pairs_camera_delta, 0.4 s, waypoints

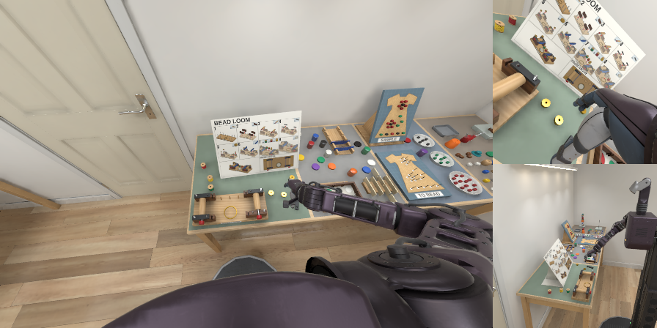R 179 129 677, 0 60 80, -9 -80 60, 80, tips 13 -7 104, 20 86 105, 5 86 105, -8 34 55, -18 33 50. Base. Head -8 55. Camera 747, 0 -57 -82

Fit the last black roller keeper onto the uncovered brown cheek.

position x=+58 y=+8 z=+32 rotation rx=+3.7 ry=+9.1 rz=+11.8 grip=+1 thumb thumb_x=+0 thumb_y=+0 thumb_z=+0 index index_x=+0 index_y=+0 index_z=+0 middle middle_x=+0 middle_y=+0 middle_z=+0 ring ring_x=+0 ring_y=+0 ring_z=+0 little little_x=+0 little_y=+0 little_z=+0 | base forward=+0 left=+0 turn_left=+0.0 | head pan=-0.2 tilt=-0.1
